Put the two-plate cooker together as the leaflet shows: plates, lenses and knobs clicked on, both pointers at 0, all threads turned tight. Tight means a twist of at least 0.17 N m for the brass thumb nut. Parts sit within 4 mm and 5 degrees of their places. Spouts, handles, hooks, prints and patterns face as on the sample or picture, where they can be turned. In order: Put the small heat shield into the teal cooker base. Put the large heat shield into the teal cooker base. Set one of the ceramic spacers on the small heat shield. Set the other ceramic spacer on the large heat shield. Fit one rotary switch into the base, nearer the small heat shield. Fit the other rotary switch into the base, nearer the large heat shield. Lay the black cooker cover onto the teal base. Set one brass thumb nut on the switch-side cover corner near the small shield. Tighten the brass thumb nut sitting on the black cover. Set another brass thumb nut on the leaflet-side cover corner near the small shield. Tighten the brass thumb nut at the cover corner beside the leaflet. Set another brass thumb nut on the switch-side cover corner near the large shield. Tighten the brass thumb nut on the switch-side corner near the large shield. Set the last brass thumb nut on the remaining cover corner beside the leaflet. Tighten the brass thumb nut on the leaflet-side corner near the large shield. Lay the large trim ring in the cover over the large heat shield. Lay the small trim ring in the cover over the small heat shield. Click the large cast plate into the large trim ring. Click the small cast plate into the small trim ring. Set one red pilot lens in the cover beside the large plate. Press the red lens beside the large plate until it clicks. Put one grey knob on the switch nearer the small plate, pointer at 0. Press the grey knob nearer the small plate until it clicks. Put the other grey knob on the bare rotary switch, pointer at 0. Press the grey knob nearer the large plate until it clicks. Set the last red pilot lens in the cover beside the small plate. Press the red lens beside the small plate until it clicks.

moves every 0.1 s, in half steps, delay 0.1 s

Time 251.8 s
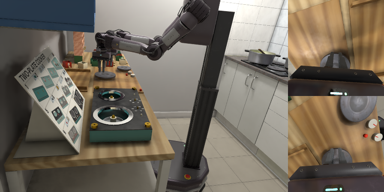C524 R447610622500600500599500487015e537560633 L441609577500600500401500513015e525560544

R502502500 L502500500
R502514500 L502514502
R502528500 L503530504
R500540500 L503542504
R498546500 L501546504
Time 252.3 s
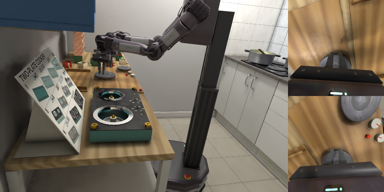C524 R447614622501600500599499487015e537560632 L441614578500600500401500514015e525560544

R500540500 L500540502
R504528499 L502528502
R503514495 L505514507
R502504489 L506502511
R501498486 L505496513
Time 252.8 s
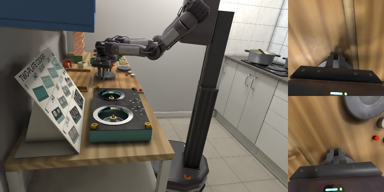C524 R446623621501600500599500487015e536559632 L441622579500600500401500514015e524559543

R502496487 L504498511
R502496487 L505498513
hold
hold
R501496484 L505498515
R501496482 L506498519
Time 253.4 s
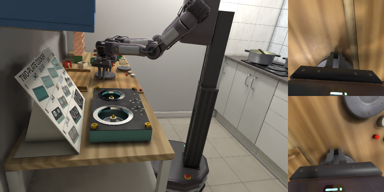C524 R446623621501600501599499486015e536559632 L441622579500600499401500513015e524559543

R500492478 L504492522
R499482476 L504484524
R499466476 L504468524
R499446476 L504446524
R501428475 L507428525
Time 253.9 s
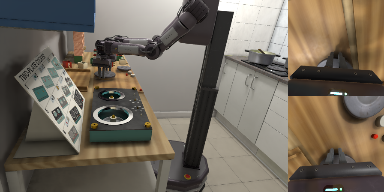C524 R446620621502600502599499486015e536559632 L440620579501600497401501513015e524559544

R504414477 L509416525
R502416477 L507418525
R499430476 L503430526
R498452476 L502452524
L502470524
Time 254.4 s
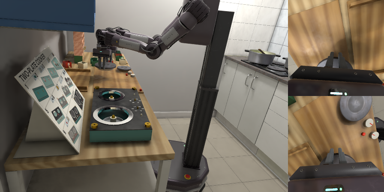C524 R446604621502600503599499486015e536559632 L441604579500600497401501513015e524559545

R499482476
hold
hold
L507486525
B499503502
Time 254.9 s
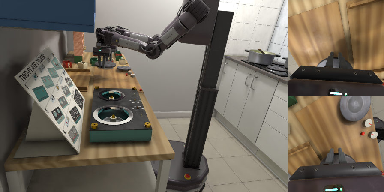C524 R446603621502600503599499486015e536558632 L441603579501600497401501513015e524559546

B498510509
B496520519
B493530529
B491539537
B489546543
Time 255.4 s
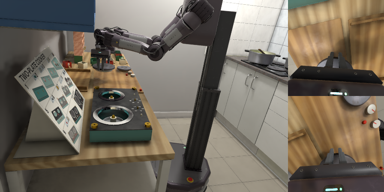C524 R445603596502600502600498494015e533558615 L443603554501600497400501505015e529559527

B487552548
B486556552
B485558555
B485559557
B485558556
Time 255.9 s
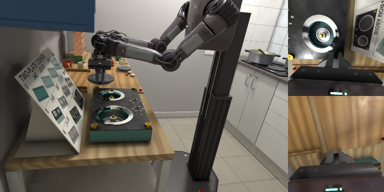C524 R449603540501600503599499512015e532559579 L454603498501600497401501487015e542559492

B485557554
B486553550
B488547545
B490540539
B493532531
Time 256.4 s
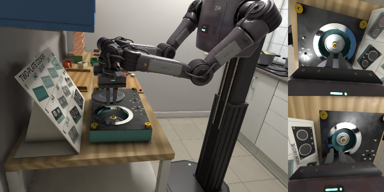C524 R465603482500600504595499531015e538559536 L478603442502600498405501468015e565559453

B495523522
B497514512
hold
hold
R509486484
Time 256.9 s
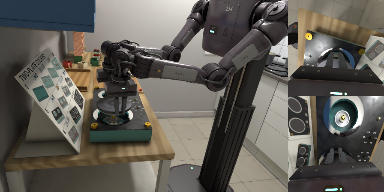C524 R471603466500600503593499537015e543558521 L487603427502600498407501462015e576559439

hold
hold
hold
hold
hold
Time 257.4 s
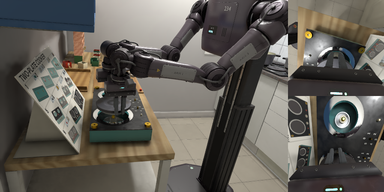C524 R471603467500600503593499537015e543558521 L487603428502600498407501462015e576559440

hold
hold
R511486471 L491488518
R511490461 L491492508
R510496457 L491498504
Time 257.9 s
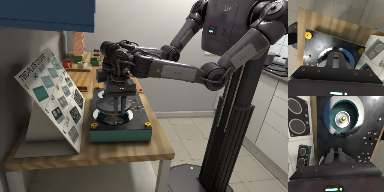C524 R471604466500600503593499537015e543558521 L487603427502600497407501462015e576559439

R511498461 L491502508
R513496469 L491498516
hold
hold
hold
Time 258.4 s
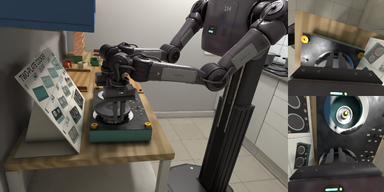C524 R471606463500600503593498537015e542557519 L486606424502600498407501462015e576558438

hold
hold
hold
R512486477 L492488524
R512490479 L492492524
R512494479 L493494526
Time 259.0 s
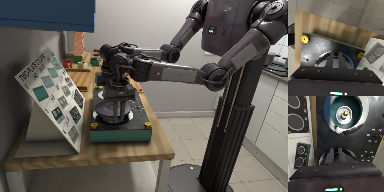C524 R471607463500600503593499537015e542557519 L487606424502600498407501462015e576558438

R512496479 L493496526
R512496477 L490498524
R512498477 L490498524
R512498477 L490498524
R512498477 L491500526
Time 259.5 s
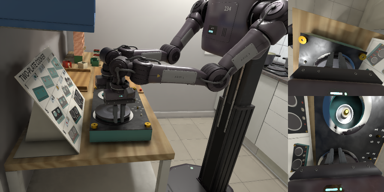C524 R471610463500600503593499537015e542557519 L487609424502600497407501462015e576559437

R510496478 L489498527
R508490478
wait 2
R510486476 L487488529
R511490473 L486492531
R513494469 L484496536
